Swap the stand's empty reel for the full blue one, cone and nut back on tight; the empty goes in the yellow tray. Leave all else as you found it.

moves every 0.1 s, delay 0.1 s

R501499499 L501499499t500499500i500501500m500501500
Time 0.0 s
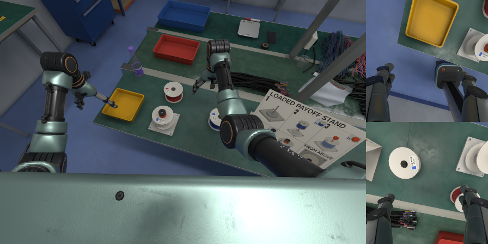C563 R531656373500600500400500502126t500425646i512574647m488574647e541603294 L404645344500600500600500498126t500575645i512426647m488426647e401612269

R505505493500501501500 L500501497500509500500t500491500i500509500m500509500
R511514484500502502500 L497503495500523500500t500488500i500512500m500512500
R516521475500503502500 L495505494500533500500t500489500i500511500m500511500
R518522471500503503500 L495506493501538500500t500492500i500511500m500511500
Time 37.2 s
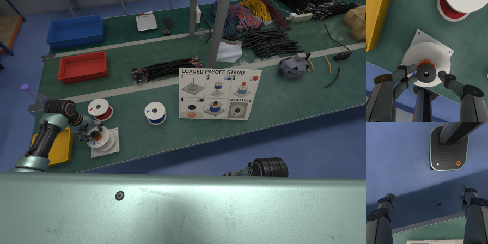C563 R562675270500600500400500502126t500425646i512574647m488574647e566613191 L389678324500600500583500556040t500531645i512472647m488474647e390611245

L501499499500554500500
L501499499500555500500t500501501
L501499499500555500500i500499500
L500499499500556500500m500499500
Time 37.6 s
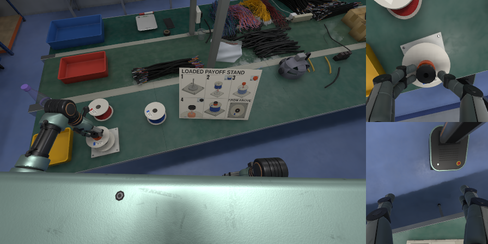C563 R562675270500600500400500502126t500425646i512574647m488574647e566613191 L389678324500600500597500478042t500530645i512471647m488471647e390611245

L500499499500555500500
L500499499500554500500
L501499500500555500500
L501499500500556500500
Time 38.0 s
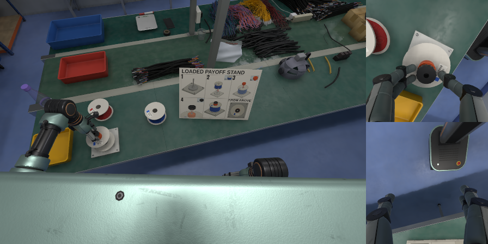C563 R562675270500600500400500502126t500425646i512574647m488574647e566613191 L389678324500600499549500413043t500531646i512470647m488470647e390611245

L501499499500555500500
L501499499500555500500
L500499499500551500500
L500499499500533500500
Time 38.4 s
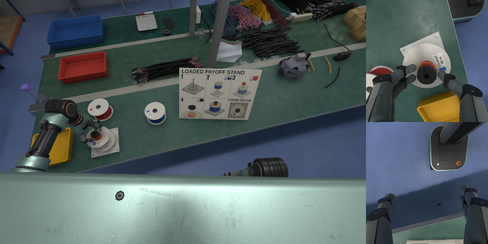C563 R562675270500600500400500502126t500425646i512574647m488574647e566613191 L389678324500600500469500405043t500531646i512470647m488470647e390611245

hold
L501499500
hold
hold
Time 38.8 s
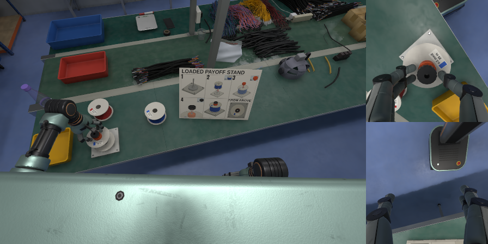C563 R562675270500600500400500502126t500425646i512574647m488574647e566613191 L389678324500600500452500412043t500531646i512470647m488470647e390611245

hold
Lt500494500i500505500m500505500
L501500499500499500500
L501500499500498500500t500494500i500505500m500505500
L501499499t500500499i500505500m500505500
L501499499500497500500i500505500m500501500
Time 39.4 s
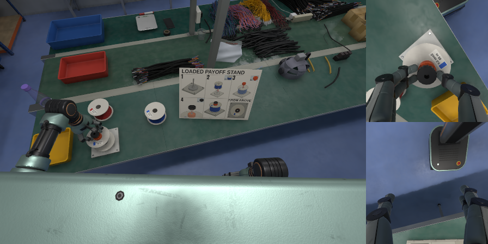C563 R562675270500600500400500502126t500425646i512574647m488574647e566613191 L389678324500600500454499411035t500527646i512475647m488474647e390611245

L501499500500495500500i500505500
L501499499500489500500t500492499i500504499m500505499
L500499499500481500500t500480494i500512496m500514496
L500499499501467500500t500476491i500515494m500518494
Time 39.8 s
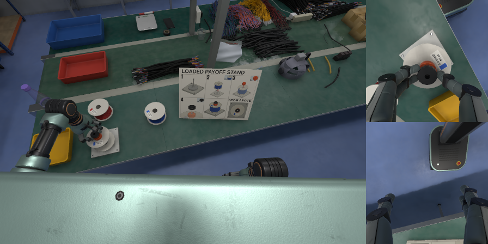C563 R562675270500600500400500502126t500425646i512574647m488574647e565613191 L389678324500600499462499408033t500527645i512478647m488475647e390611245

L500499499501454500500m500518494
L500499500500448500500t500477491i500517494m500520493
L500499500500446500500
L500499499500446500500t500474490i500520493m500523492
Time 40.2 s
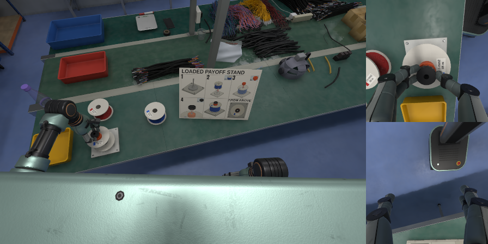C563 R562675270500600500400500502126t500425646i512574647m488574647e566613191 L389678324500600500522500403030t500524645i512478646m488476647e390611245

L500499498500447500500t500472488i500522491m500525491
L500499498500446500500t500471487i500523491m500526490
L500499498500446500500
L500499498499446500500
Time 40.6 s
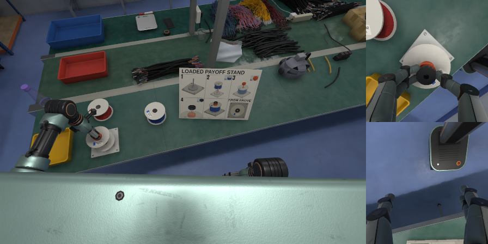C563 R562675270500600500400500502126t500425646i512574647m488574647e566613191 L389678324500600500585500448029t500524645i512478646m488476647e390611245

L501499497499447500500
L501499497500446500500
L501499497500446500500
L502499496500447500500
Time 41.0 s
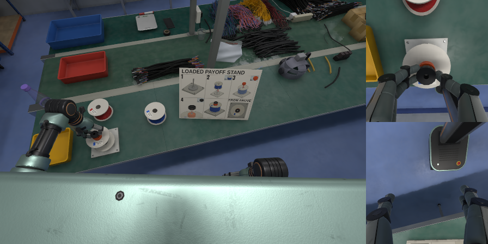C563 R562675270500600500400500502126t500425646i512574647m488574647e566613191 L389678324500600500597500526029t500524645i512478646m488476647e390611245

L502499496500447500500
L502499497500446500500
L503499497500450500500
L503496497500468499500
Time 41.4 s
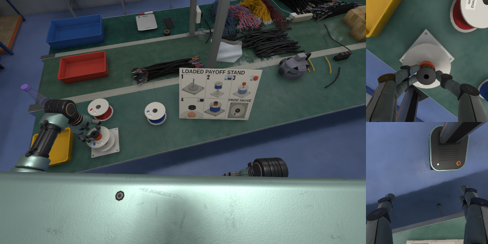C563 R562675270500600500400500502126t500425646i512574647m488574647e566613191 L389678324499600500550500587029t500524645i512478646m488476646e390611245

L503494497
hold
L503497498
hold
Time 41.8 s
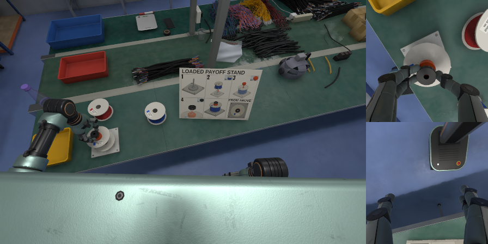C563 R562675270500600500400500502126t500425646i512574647m488574647e566613191 L389677324500600500523500597029t500524645i512479646m488476647e389610245

hold
hold
hold
hold
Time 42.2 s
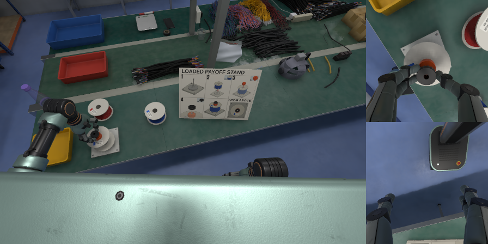C563 R562675270500600500400500502126t500425646i512574647m488574647e566613191 L389677324500600500524500597029t500524645i512479646m488476647e389610245

L501495499
L502491500
L509491503500503500500
L516493508500507500500
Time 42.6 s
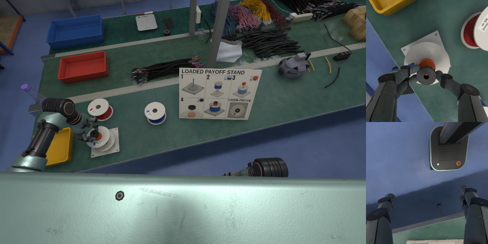C563 R562675270500600500400500502126t500425646i512574647m488574647e566613191 L389675324500600500524500597029t500524645i512479646m488476647e388610245

L523499512500512500500
L528506513500515500500
L530510513500516500500
L530512512500518501500
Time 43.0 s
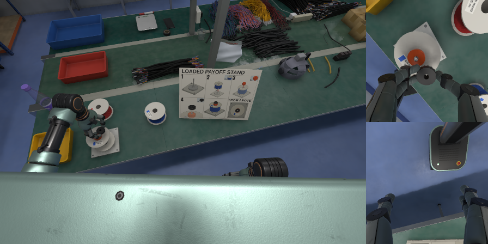C563 R562675270500600500400500502126t500425646i512574647m488574647e566613191 L398675329500600500539500592029t500524645i512479646m488476647e397616249

L531514513500521501500
L532517514500522500500
L528516515501520500500
L524517514501518500500
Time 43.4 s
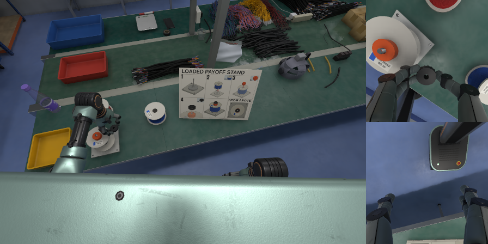C563 R562675270500600500400500502126t500425646i512574647m488574647e565613191 L411682335500600499564501576029t500524645i512479646m488476647e413622256

L519525512500517500500
L515535511500518500500
L508540507501514500500
L504539502501509500500
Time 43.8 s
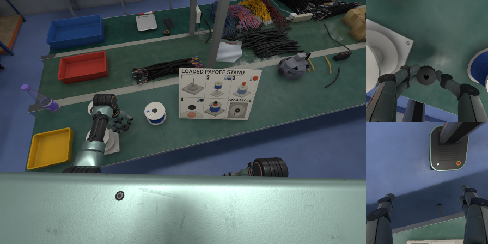C563 R562675270500600500400500502126t500425646i512574647m488574647e565613191 L420693341500600499583500556029t500524645i512479646m488476647e423624262

L502528500
L500515499
L499506499
L500503499
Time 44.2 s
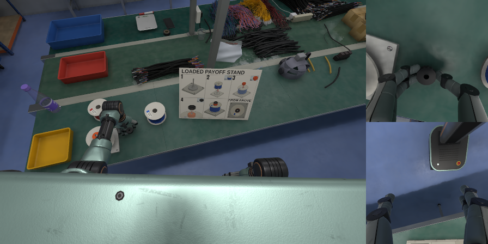C563 R562675270500600500400500502126t500425646i512574647m488574647e565613191 L421706341500600500587500549029t500524645i512479646m488476647e426623266

hold
L500501499
hold
hold
Lt500485495i500512496m500514496
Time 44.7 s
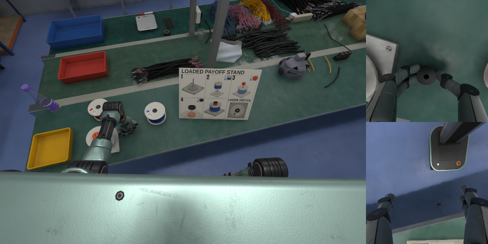C563 R562675270500600500400500502126t500425646i512574647m488574647e565613191 L421707342500600500587500549029t500524645i512479646m488476646e426623267

Lt500499500i500500501m500500501
Lt500501500i500499500m500499500
Lt500502500i500497500m500497500
Lt500502500i500496500m500496500
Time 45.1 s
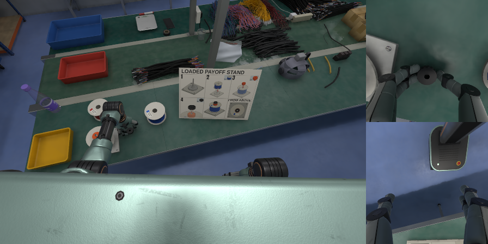C563 R562675270500600500400500502126t500425646i512574647m488574647e565613191 L421706342500600500587500549033t500527645i512478647m488475647e426623267

L500498499t500507500i500489500m500491500
L499490498t500511500i500484500m500487500
L499478498500503500500t500508500i500489500m500491500
L497465497500516500500i500495500m500496500
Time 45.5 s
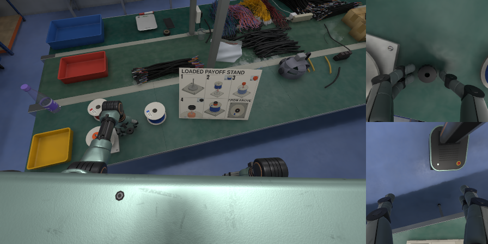C563 R562675270500600500400500502126t500425646i512574647m488574647e565613191 L421704341500600500587500549052t500535645i512466647m488465646e426624265

L494457495500528500500m500501500
L490461492500532500500i500501500m500501500
L485471490500532500500
L481478488499532500500
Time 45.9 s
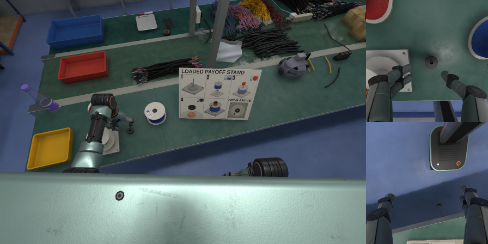C563 R562675270500600500400500502126t500425646i512574647m488574647e565613191 L418688339500600501599500512056t500537645i512464647m488464646e421624260

L477480486499534500500
L475484485500532499500
L474486485500531499500
L471487484500530500500
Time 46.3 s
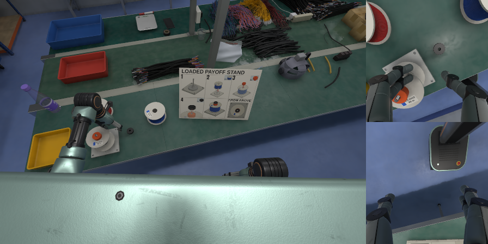C563 R562675270500600500400500502126t500425646i512574647m488574647e565613191 L407680334500600501593500464055t500537645i512464647m488464646e410622254

L469488483500528500500
L471489484500519500500
L475491486500509500500
L479498488
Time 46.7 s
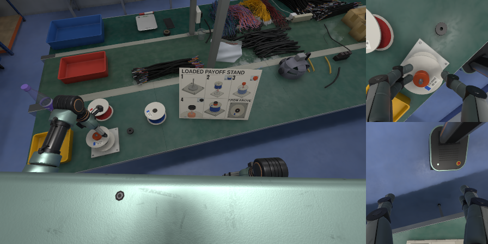C563 R562675270500600500400500502126t500425646i512574647m488574647e566613191 L395675327500600501575500434055t500537645i512464647m488464646e396615248

L485506490
L492514494
L497519498
L500514500
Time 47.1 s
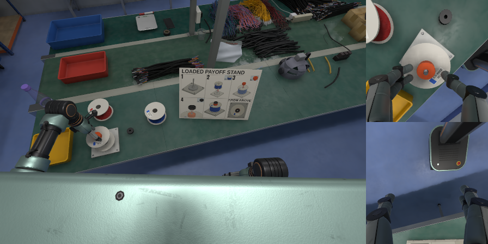C563 R562675270500600500400500502126t500425646i512574647m488574647e566613191 L389680324500600500575500434055t500537645i512464647m488464646e390611245

L501507500
L501502500
L501500499
hold
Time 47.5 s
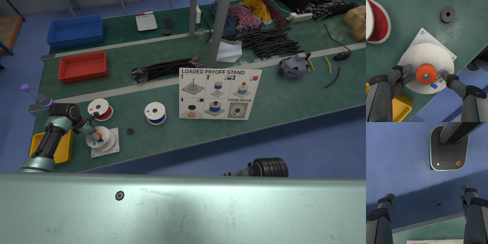C563 R562675270500600500400500502126t500425646i512574647m488574647e566613191 L389683324500600500575500434055t500537645i512464646m488464646e392613245

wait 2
L500499499t500495500i500505500m500505500
L499499499
Lt500495500i500505500m500505500
L500499499t500495500i500505500m500505500
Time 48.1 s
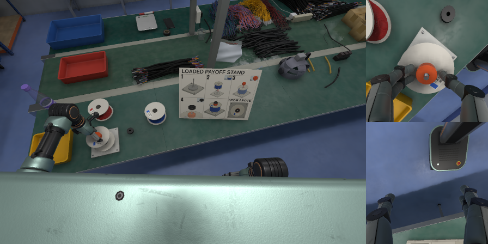C563 R562675270500600500400500502126t500425646i512574647m488574647e566613191 L389683324500600500575500434048t500533645i512468647m488468646e392613245

Lt500495500i500505500m500505500
Lt500495500i500505500m500505500
Lt500495500i500505500m500505500
Lt500498500i500505500m500505500
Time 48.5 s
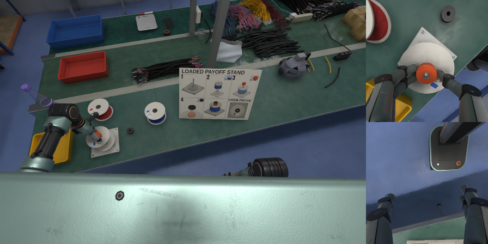C563 R562675270500600500400500502126t500425646i512574647m488574647e566613191 L389683324500600500575500434037t500528645i512473647m488473646e392613245

Lt500501500i500500499m500501500
Lt500488497i500508498m500508498
Lt500476491i500517495m500516495
Lt500468486i500524492m500523492
hold
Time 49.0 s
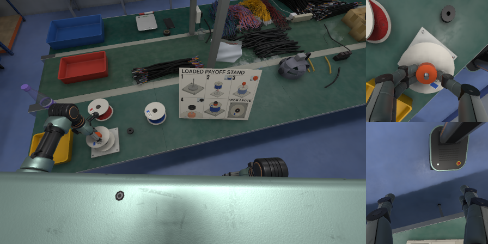C563 R562675270500600500400500502126t500425646i512574647m488574647e566613191 L389683324500600500575500434033t500525645i512474646m488475646e392613245

L501497499i500525491m500524491
L501487499
L500476500
L500471500
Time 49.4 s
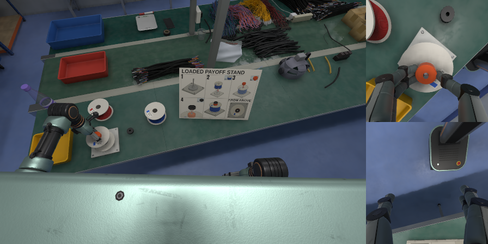C563 R562675270500600500400500502126t500425646i512574647m488574647e566613191 L389681324500600500575500434032t500524645i512474646m488476646e391612244

L502472499499501500500
L511484497499506500500
L523498496500513500500
L534510495500522500500
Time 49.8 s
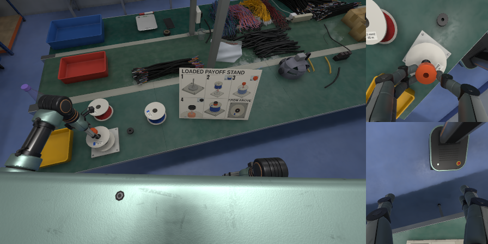C563 R562675270500600500400500502126t500425646i512574647m488574647e566613191 L391671324500600500572500431032t500524645i512474646m488476646e387608244

L539516494500529500500
L536516494500528500500
L530514495500525500500
L529517496500528500500
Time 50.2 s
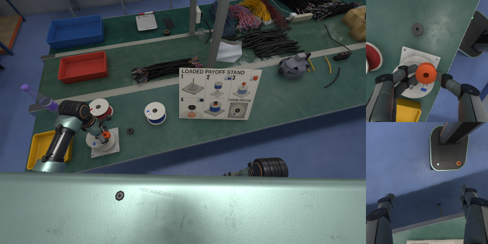C563 R562675270500600500400500502126t500425646i512574647m488574647e565613191 L405677321500600500542500409032t500524645i512474646m488476646e399618242

L533524495500534500500
L534531494500537500500
L530535495500536500500
L522537496500531500500
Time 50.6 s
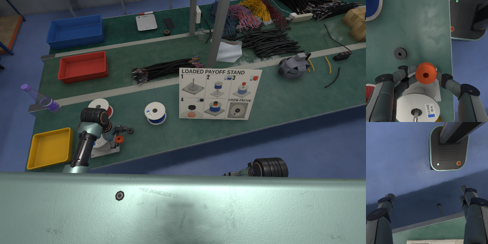C563 R562675270500600500400500502126t500425646i512574647m488574647e565613191 L419687319500600500496500400032t500524645i512474646m488476646e415625240

L512534498501523500500
L505525499501512500500
L501515499
L500506500500501500500
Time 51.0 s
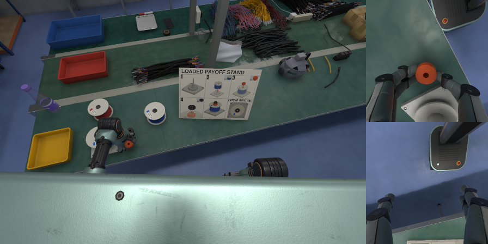C563 R562675270500600500400500502126t500425646i512574647m488574647e565613191 L425702318500600500462500407032t500524645i512474646m488476646e425627241

hold
hold
hold
hold
hold
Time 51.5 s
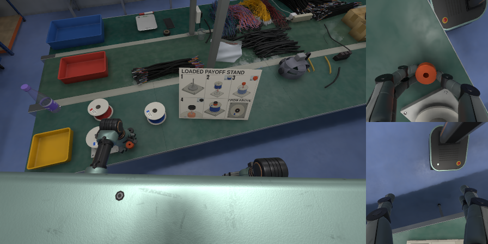C563 R562675270500600500400500502126t500425646i512574647m488574647e565613191 L425703319500600500461500408032t500524645i512474646m488476646e425627241

L499500499
L499500500
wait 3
Lt500485495i500513496m500512496
Lt500501500i500501500m500501500
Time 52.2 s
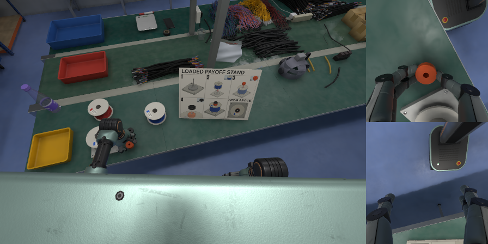C563 R562675270500600500400500502126t500425646i512574647m488574647e565613191 L425704319500600500461500408032t500524645i512474646m488476646e425627241

Lt500501500i500499500m500499500
L500499499500499500500t500502500i500497500m500497500
Lt500502500i500496500m500496500
L500497499t500507500i500492500m500491500
